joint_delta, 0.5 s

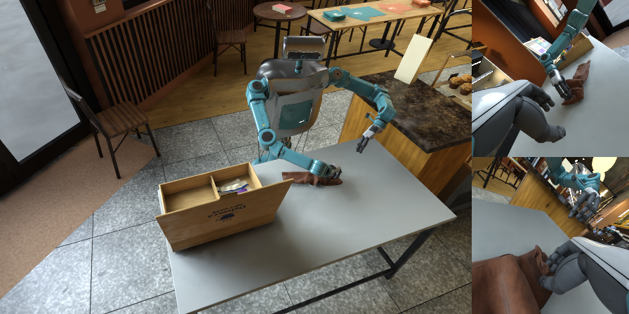R joints 78 12 -72 55 110 -65 -72, 558 24 21, -4 21 -98, -17 96 21, 19, tips 16 32 124, 21 65 125, 5 65 125. L joints 52 62 -37 112 98 -53 -31, 507 208 133, 14 -27 -95, -45 84 -31, 45, tips 15 -17 124, 21 -77 125, 4 -77 125. Torso joints 219. Base. Camera 1339 -750 1162, -68 21 -70, 31 95 -2

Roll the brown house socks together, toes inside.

R576452412514390474646481t501516495i500491498m499495499 L501499499500499500501501t500500500i500500500m500500500 B500500500
